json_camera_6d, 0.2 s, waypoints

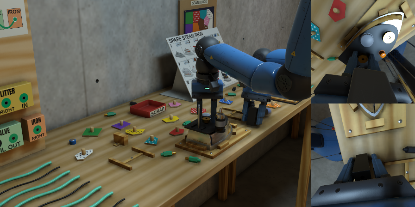R 351 58 1379, -14 98 15, -77 -20 61, 46. L 161 47 1207, 2 95 32, 100 1 -9, 31. Base. Camera 536, -2 -94 -33
{"right": {"position": [0.351, 0.058, 1.379], "rotation": [-0.627, 0.033, -0.778, -0.767, -0.200, 0.610], "gripper": 0.046}, "left": {"position": [0.161, 0.047, 1.207], "rotation": [0.084, -0.325, 0.942, 0.996, 0.007, -0.086], "gripper": 0.031}, "base": [0.000, 0.000, 0.000]}

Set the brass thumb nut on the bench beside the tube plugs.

{"right": {"position": [0.351, 0.058, 1.379], "rotation": [-0.628, 0.027, -0.778, -0.766, -0.197, 0.611], "gripper": 0.046}, "left": {"position": [0.162, 0.047, 1.206], "rotation": [0.365, -0.309, 0.878, 0.931, 0.099, -0.352], "gripper": 0.017}, "base": [0.000, 0.001, 0.000]}
